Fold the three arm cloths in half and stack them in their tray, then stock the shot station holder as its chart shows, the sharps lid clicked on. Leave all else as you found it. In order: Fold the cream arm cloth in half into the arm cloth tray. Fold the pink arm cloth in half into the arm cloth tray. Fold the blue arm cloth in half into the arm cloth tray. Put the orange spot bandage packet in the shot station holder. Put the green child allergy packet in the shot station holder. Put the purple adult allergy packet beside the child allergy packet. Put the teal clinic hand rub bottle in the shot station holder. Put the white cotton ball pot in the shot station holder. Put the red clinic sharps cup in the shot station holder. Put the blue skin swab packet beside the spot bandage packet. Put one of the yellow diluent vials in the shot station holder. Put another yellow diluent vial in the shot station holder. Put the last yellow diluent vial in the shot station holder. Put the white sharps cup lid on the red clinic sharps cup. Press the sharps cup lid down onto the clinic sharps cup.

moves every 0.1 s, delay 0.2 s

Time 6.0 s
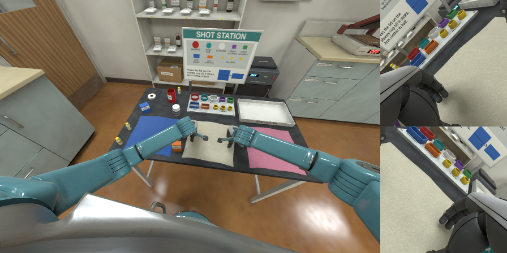C551 R552646342500600500520500598052t515514624i521580625m504580625e597577268 L503646352500600500480500402052t515487624i521420626m504419625e436600289

R500503500 L500504500
R500503500 L500504500
R500503500 L500503500
R500503500 L500503500
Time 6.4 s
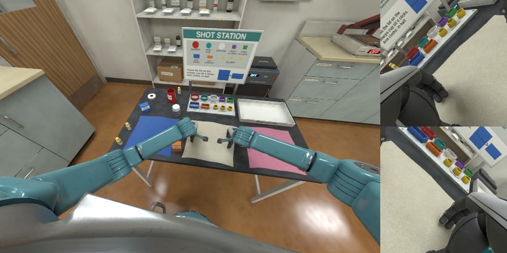C551 R551648342500600499520500598052t515514624i521580625m504580625e596578268 L503648352500600500480500402052t515487624i521420626m504419625e436600289

R500504500 L500504500
R500504500 L500505500
R500504500
Ri501500500 Li501499499
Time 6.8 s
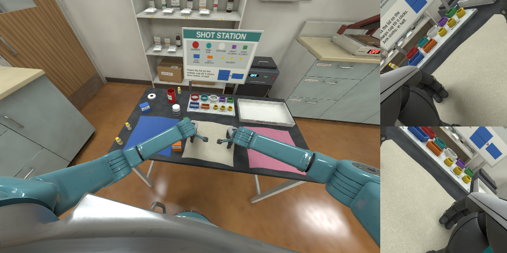C551 R551649343500600500520500598051t515514624i521580625m504580625e596578268 L504649353500600500480501402051t515487624i521421626m504420625e436600289

L500504500i501498499
hold
R500504500500500500500 Li500499500
Li500500501m500499501
Ri500501500 Lt500499501
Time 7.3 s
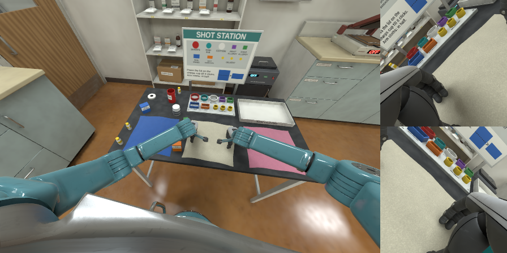C551 R551649343500600500520500598052t515513624i521580625m504579625e596578269 L504649353500600500480501402053t515487624i521419625m504420625e437600289

Rm500502500
Rt500501500m500502501 Li500501500
Rt500503500i500499500m500499500 Lt500497500i500503500m500501500
Rt501509500i500495500m500498500 Lt501491499i500506500m500503500
Rt501517498i500490499m500495499 Lt501482497i499511499m500507499
Rt502523496i500486498m500493499 L499503500t502476495i499514497m500509498
R501503500t502526494i499485497m500491498 Lt501483496m500510498
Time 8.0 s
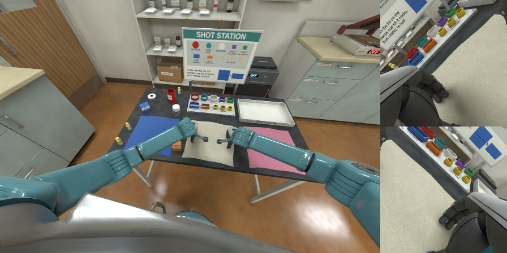C551 R551649343500600500520500598051t515513624i521579625m504579625e596579269 L504649353500600500480500402050t515486625i521422626m504420625e437600289

Rt502518496m500493499 L499503499t500494499i500506499m500508499
Rt499485503i500509502m500504502 L500503499t499503502i500501501m500504501
Ri501515503m500507503 Lt499506502i500499501
R500500500i501512502m500508502 L500500500500500500500i500500501m500503501
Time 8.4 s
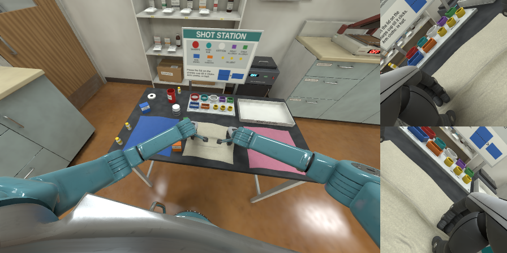C551 R551649343500600500520500598014t517538620i520564623m504570623e595579268 L504649353500600500480500402018t516465621i521434623m504429624e436600288

Rt499491501i501509500m500507501 Lt500501501
Rt500493501i500506500m500506501
Rm500505501 Li500502500m500504500
Ri500499500 Lt500498500
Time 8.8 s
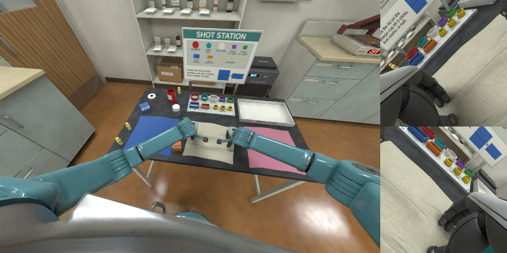C551 R551649343500600500520500598040t515520624i521576625m504575625e596579268 L504649353500600501480501402022t515470623i521434625m504431625e436600289

Rt500495500 Lt500499500
Rt500495500i500498500 Lt500501500
Rt500497500i500499500m500502500
Rt500502500m499500500 L500502499i501500500
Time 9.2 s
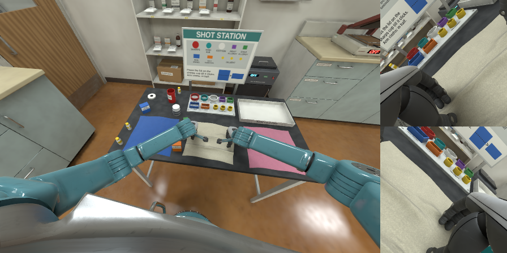C551 R551649343500600500520500598045t515518624i521578625m504577625e596578268 L504649353500600501480501402019t515468623i521436625m504433625e436600289

R500503500t501511499i500495500m500497500 L500503499t500502501i501499501m500501500
Rt501520497i499489499m500493499 Lt500504501i500498501m501500500
Rt502524494i499486497m500492498 L500504500
Rt501516496i500490498m500492498 Li500498500
R500503499t499488503i501504501m500500501 L499504499i500497500
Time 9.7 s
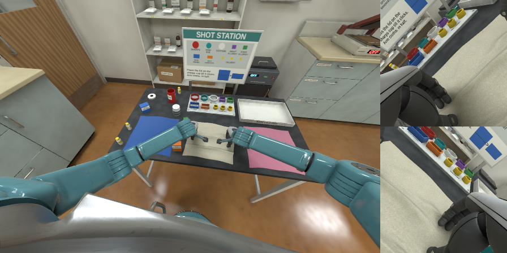C551 R551649343500600500520500598040t515520624i521574625m504577625e595579269 L504649353500600501480501402021t515470624i521435625m504433625e437600289

Rt499480504i501512502m500505502 Lt500503500i500496500
R500500500t499483503i500512502m500507502 L500500500500500500500t500504501
Rt499487502i500510501m500507502 Lm499500500
Rt499490502i500507501m500506502 Lt500503501
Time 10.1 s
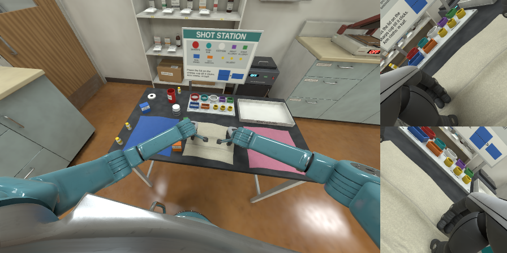C551 R551649343500600501520499598021t516532622i521566624m504570624e595579268 L504649353500600501480501402022t515471624i521434625m505433625e437600289

Rt500491501 Li500501500
Ri500500501
Rt500494500i500498500
hold
